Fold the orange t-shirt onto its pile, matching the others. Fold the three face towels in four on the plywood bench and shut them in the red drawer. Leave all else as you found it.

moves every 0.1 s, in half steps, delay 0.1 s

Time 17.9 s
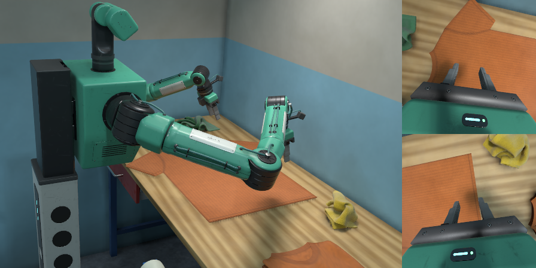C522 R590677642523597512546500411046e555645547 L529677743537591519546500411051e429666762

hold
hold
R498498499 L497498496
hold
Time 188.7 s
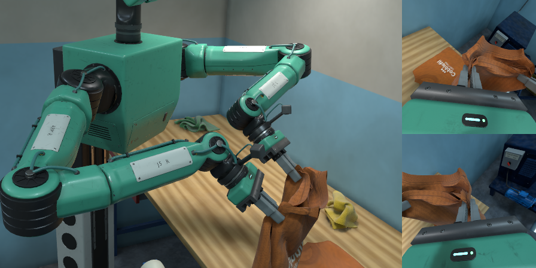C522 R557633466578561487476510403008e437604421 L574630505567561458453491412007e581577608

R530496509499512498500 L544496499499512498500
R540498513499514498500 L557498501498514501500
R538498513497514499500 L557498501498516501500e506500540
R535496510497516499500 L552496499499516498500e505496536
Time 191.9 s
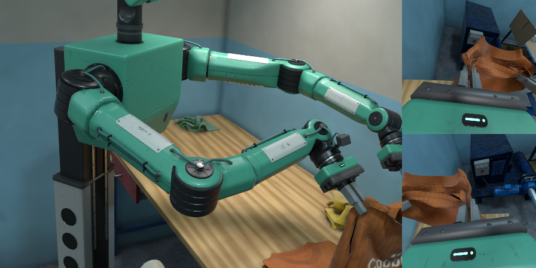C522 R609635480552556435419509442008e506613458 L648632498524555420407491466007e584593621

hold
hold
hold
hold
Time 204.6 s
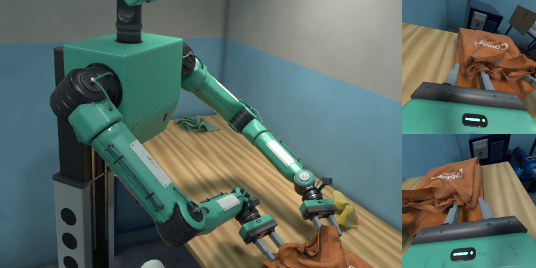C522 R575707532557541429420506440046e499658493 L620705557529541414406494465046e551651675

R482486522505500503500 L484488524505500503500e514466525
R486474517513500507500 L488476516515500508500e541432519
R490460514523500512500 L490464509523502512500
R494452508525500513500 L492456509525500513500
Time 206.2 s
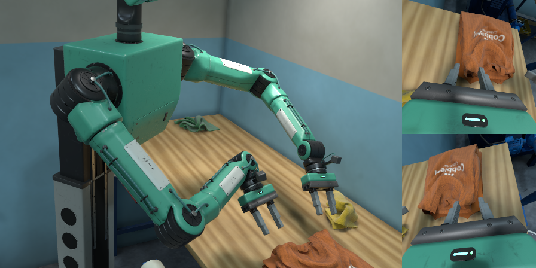C522 R570691539547570446419511443046e499656487 L616690565520570431408489463046e568617681

L497498499
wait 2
R502498493504490511503 L500498492511510495503
R507498487505482522504 L501498483520520492505
R509498482506478525500 L504496478524524490500
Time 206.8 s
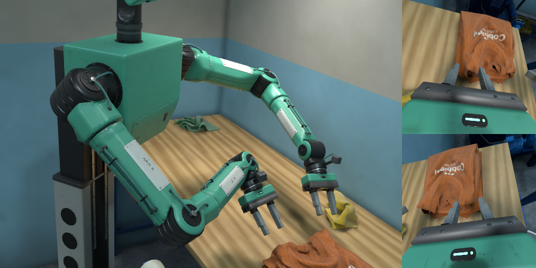C522 R570691539547572448420509441048e499655486 L617691565519571432407491465049e569616680

R507500483506478525500 L504498480526524490500
R508498485506478525500 L503496482526524490500
R508498485506478525504 L503498482524524490503
R508498485506478525500 L503498482524524488500e524482451
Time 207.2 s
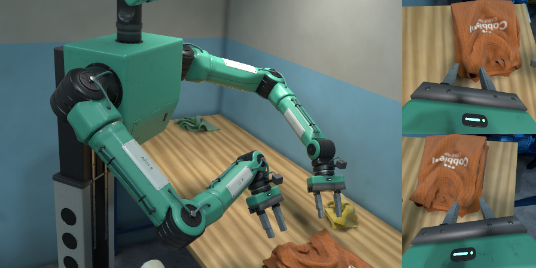C522 R573691536540582458430497428050e499652481 L618690561513582444402503482051e574614671

R508498485506478525500e513474481 L503498482524522488500
R508498485506478525500 L502496480524522490500
R507498483506478525504 L503498482524524490504
R508498485506478525500 L503498482524524490500
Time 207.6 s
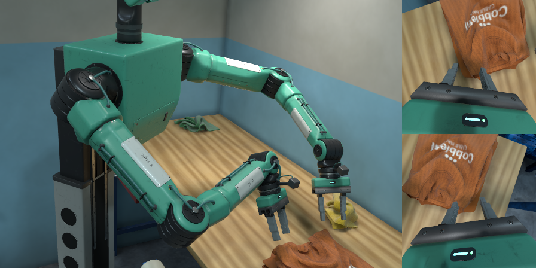C522 R575691533530590467445488417054e501647477 L620690557511589457401512500054e578610661

R508498485504478526500 L505496482524524490500
R510498484504478526500 L504496480524524488500
R508498485505476524504 L503498482524524488504
R505500490506472519500 L498502488519528494500
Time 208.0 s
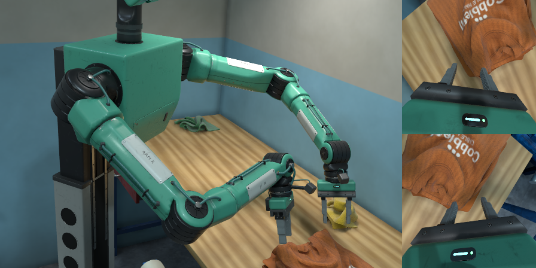C522 R578691530517595475462482409058e504643476 L621690553511595471404517521058e581608651

R501504496508468512500 L496504493515530500500
R499506498509466510500 L497506497513532500500
R499506498507466508503 L495504497513534500503
R499506498507466508500 L495504497511532501500e504500465
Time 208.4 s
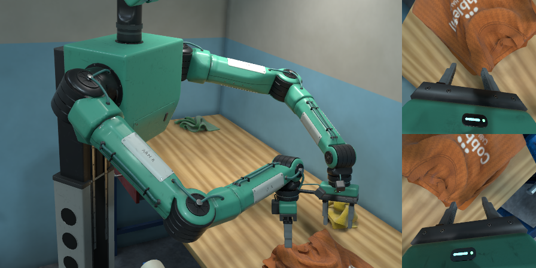C522 R579692528511598483487485402062e504641474 L621692551508598481411516544062e583607643

R500506500509466510500 L497506497511532501500
R499506498509466510500 L496506495511532501500
R499506498507466510504 L495506497513532500504
R499506498507466508500 L494504495513534500500
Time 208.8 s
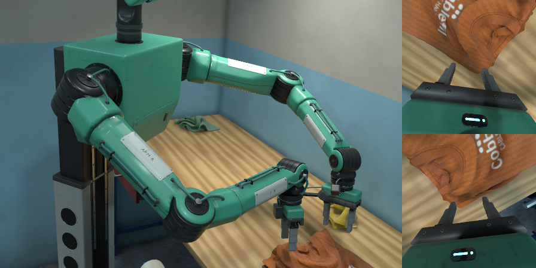C522 R579694528508599491513490401065e504639472 L621693551503599488425510565065e583607637

R499506498507466508500 L495504497513534500500
R499506498507466510500e508488500 L495506497513532500500
R500506500507468510500 L497506497511530501500
R500502500506480505500 L497502497506520500500
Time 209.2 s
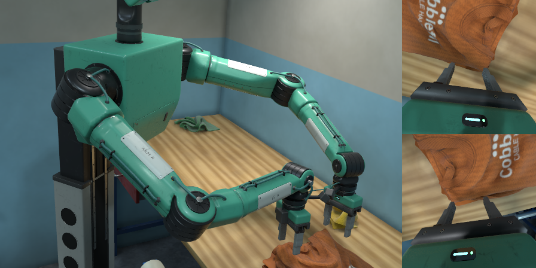C522 R580695528502600497538497408069e505638471 L620695550501600497443503582069e583607631

hold
hold
R496498501500500500500
R497498499 L498498501
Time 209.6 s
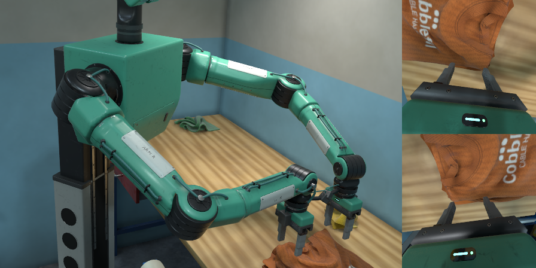C522 R580696528500600500546500411069e505637471 L620695550500600500451500587069e583608629

Le500496492
hold
hold
hold
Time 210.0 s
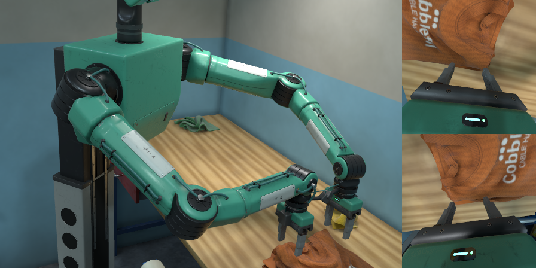C522 R580696528500600500547500412069e505637471 L621695550500600500451500587069e583607629

hold
R498498501 L498500501
L500500500
R496498501
R496498501
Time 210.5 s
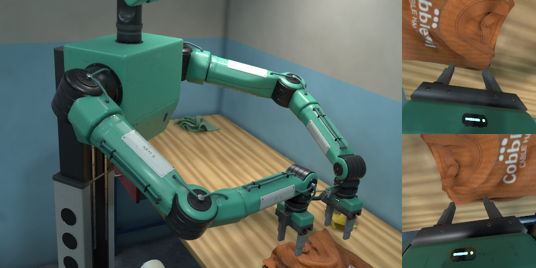C522 R580696528500600500547500412069e505637471 L621696550500600500450500587069e583607629

hold
hold
R501514497 L499514498
R505528496500500500497 L503530495500500500497
R507536496 L502538493
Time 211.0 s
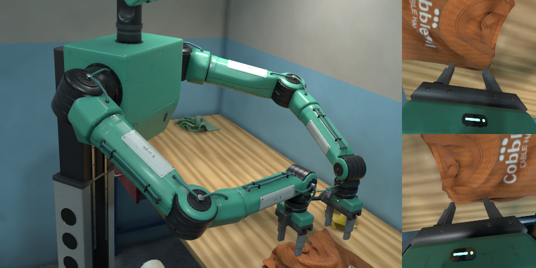C522 R580697528500600500547500411069e505637472 L621697550500600500450500587069e583608628

R509536495 L505536494
R506536494 L503536495
R505536494500500500496 L503534495500500500497
R505536494 L505534494
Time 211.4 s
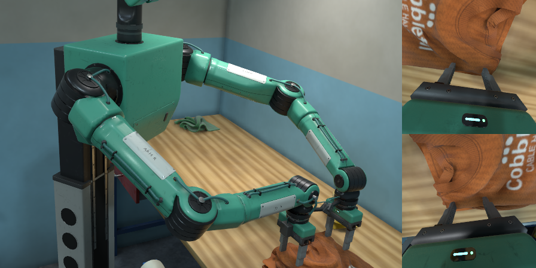C522 R582705527500600500546500411066e505640475 L622705548500600500450500587066e581613624

R506532494 L505534494499500498497
R503520497 L501520497
hold
L497500499500500500500
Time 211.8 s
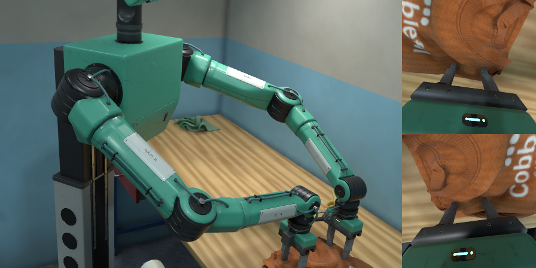C522 R584712526499600500547500411062e505642477 L623712547500600500450500587060e580618621

hold
hold
L498500501500500500503
hold
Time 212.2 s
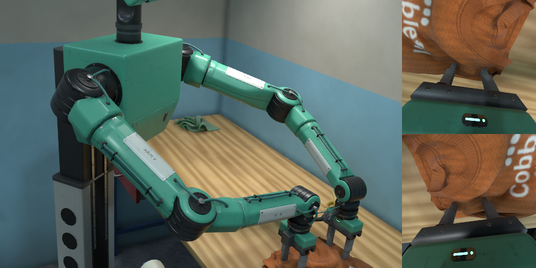C522 R584712526500600500546500411062e505642477 L623712547500600500450500587060e580618620

R496502499 L499500503
R489502499 L502500506
R485502498 L503500510
R482502497 L504500511
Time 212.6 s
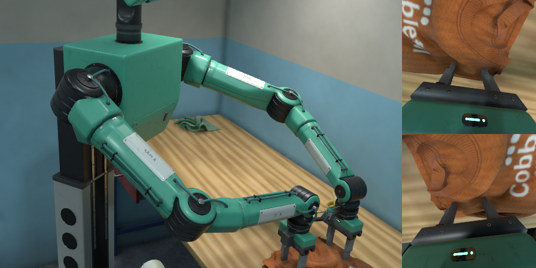C522 R583712526500600500546500411062e505642477 L623712548500600500450500587063e580618621

R480502498 L504498511500500500497
R480502498 L504498511
R480500498 L505500511e500496494
R482500497 L505500511e500496494
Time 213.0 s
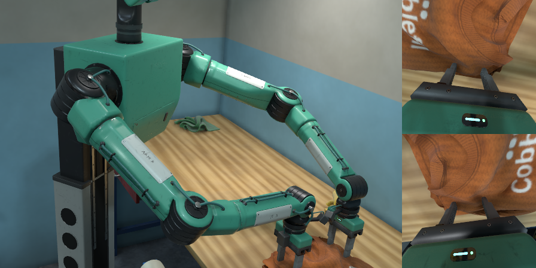C522 R581712526500600500547500411062e503643475 L625712549499600500451500587060e580618622

R482500497 L505498509e499502496
R480500498 L503498510
R480502498 L503498510501500497503
R482500497e495498491 L503498510
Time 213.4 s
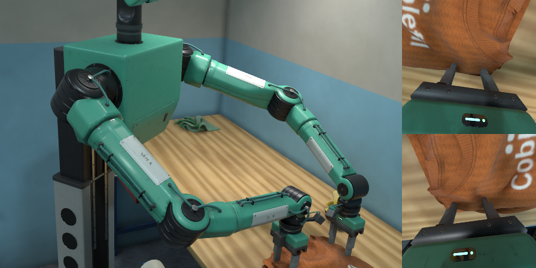C522 R578712525500600500547500411062e501644472 L626712551499600500450500587060e580617623

R484500497e498496494 L502498506500500500500
L499498503500500500497
hold
hold
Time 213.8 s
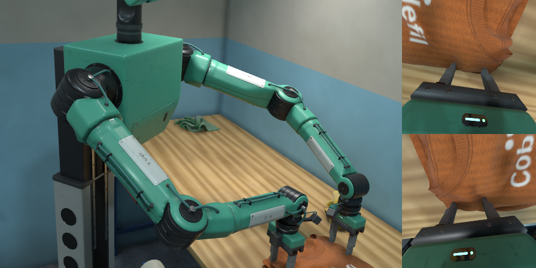C522 R576712525500600500547500412062e500643471 L627712553500600500450500587060e580617624

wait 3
L498498501500500500503
hold
hold
L496498499500500500497
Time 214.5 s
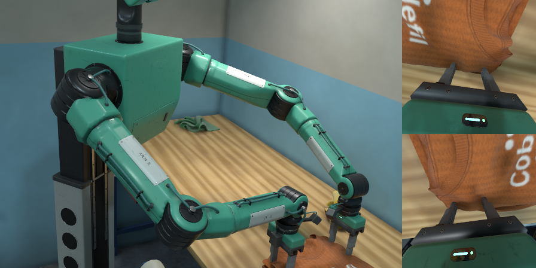C522 R576712525500600500547500412062e500643471 L627712553500600500450500587063e580617624

hold
L498498501
hold
R496496499 L498494501
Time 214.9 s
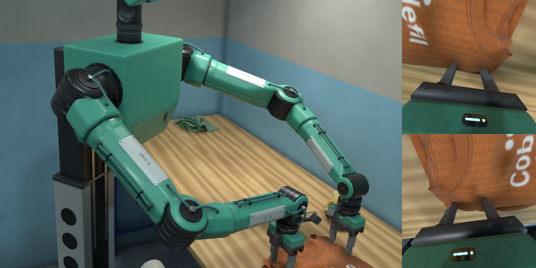C522 R576712525500600500547500412062e500643471 L627712553500600500450500587060e580617624

R496482499 L498480501
R494468500 L498466501500500500503
R496460499 L498458501
R496458499 L498456501
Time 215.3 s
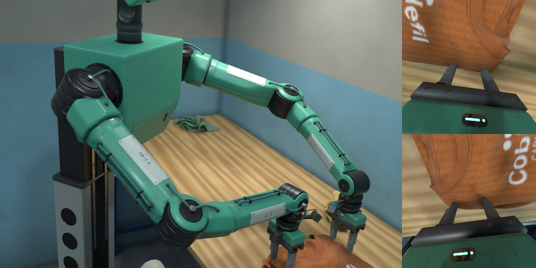C522 R575709525500600500546500411062e500642470 L627709553500600500451500587063e581615625

R497458499 L498456501
R494460500 L497460505500496500500
R481466500500504500500 L495464525502484499500
R468468499500510500500 L491468545500472500500e507476542
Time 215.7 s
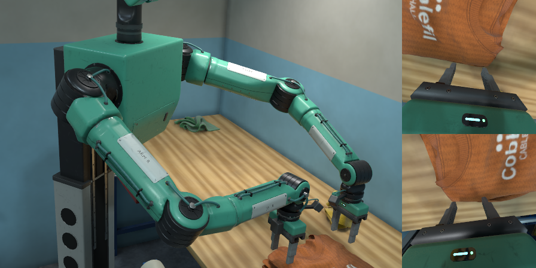C522 R575700525500600500546500411062e500640467 L627700553500600500450500586063e582611628

R464470499500512500500 L488470554500466500500
R463470501500510500500 L488468554500464500500
R462470499500510500500 L487470552500464500500
R464470499500510500500 L489470552501466502500
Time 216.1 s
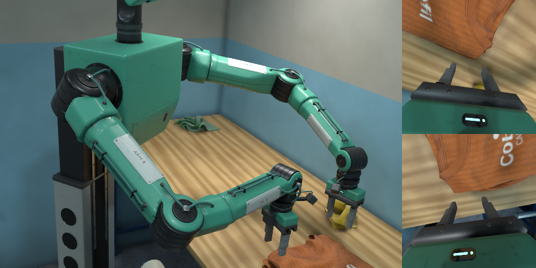C522 R568694525500600500540500408062e497639463 L625694563501600500431500572063e583605640

R463472497500510500500 L489470552501466502500
R464472499500510500500 L489470552500464500500
R464470499500510500500e490492482 L489470552500464500500
R462470499500510500500 L489468552500466500497e491476547
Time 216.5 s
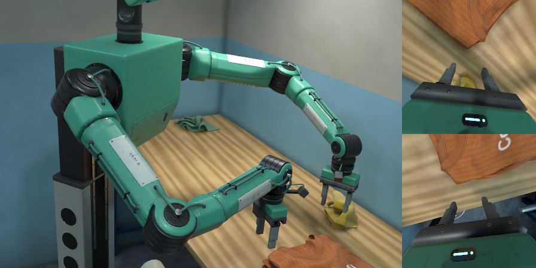C522 R561688524500600500533500406062e493639459 L623688575500600500414500552063e582601653

R462470499500510500500 L489468552500466500500e491476545
R464470499500510500500 L487470552503464501500e488484543
R464472499500510500500 L487472552503464501500
R464470499500510500500 L489468552500466500500
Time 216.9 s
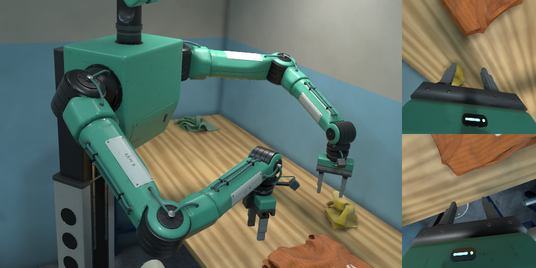C522 R553682524500600500526500403062e491638455 L621682586500600500404500527060e579597664

R463472497500512500500 L489470552500466500500
R464470499500512500500e494478481 L488470550500466500500
R462472499501510502500e496466474 L486470550500466500500
R466472498501508502500e496474480 L489472545500468500500
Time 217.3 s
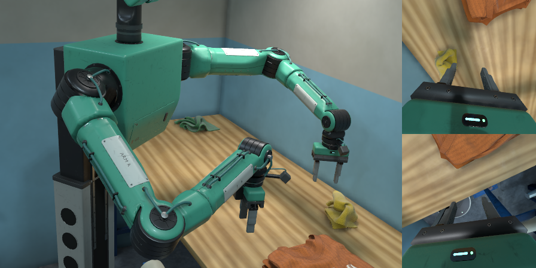C522 R546676524501600500517500402062e488636452 L619676597500600500400500502060e575594675

R479484498 L492482528501480502500
R493494498500502500500
hold
hold
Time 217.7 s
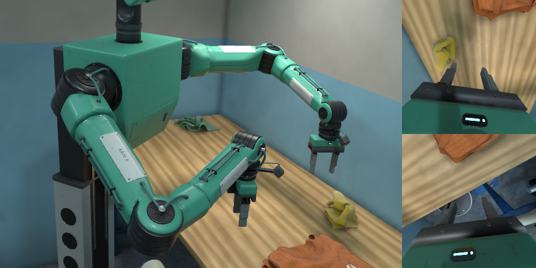C522 R541672524500600500514500401062e487633449 L618672604500600500401500486060e572592681

hold
hold
R496498499
hold
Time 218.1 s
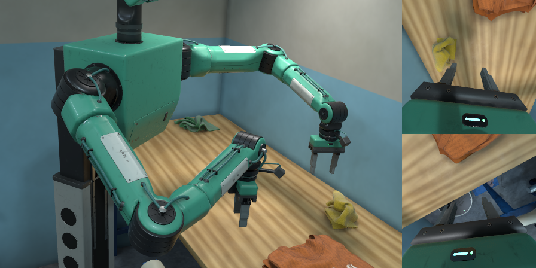C522 R542672524500600500513500401062e487633449 L618672604500600500401500487060e572592681

hold
L498498501499498498500
L503504510499484498500
L510510518500470500497
L513514521500464500500
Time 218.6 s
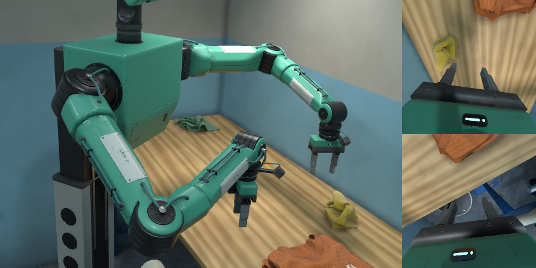C522 R542672524500600500513500401062e487633449 L619673604500600500402500482060e572592682

L515516521502464499500
L515516521502464499500
L513514521500464500500
L513514521500464500500e501502497
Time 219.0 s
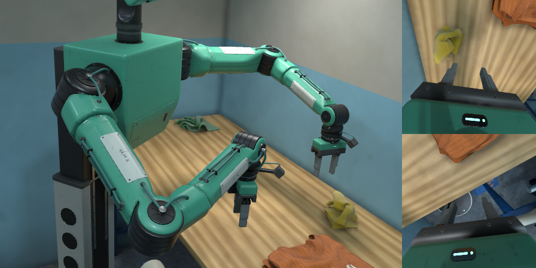C522 R542672524500600500513500401062e487633449 L622676609500600500410500456057e571594683

L513514521500464500496
L513514521500464500500
L513516523500462500500
L513514521499464498500
